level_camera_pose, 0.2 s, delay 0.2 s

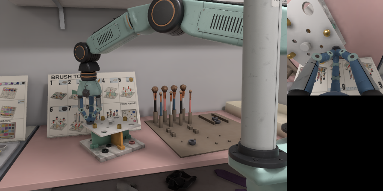R -210 253 817, -1 100 0, -92 -1 40, 0, tips 0 -6 147, 6 5 148, -6 6 147. Base. Camera 369, 0 20 98, 100 2 0
R447563454499600500408499540000t500500500i500500500m500500500 B500500500

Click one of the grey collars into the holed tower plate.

R448565454500600499408500540000t500505498i491494495m504494496
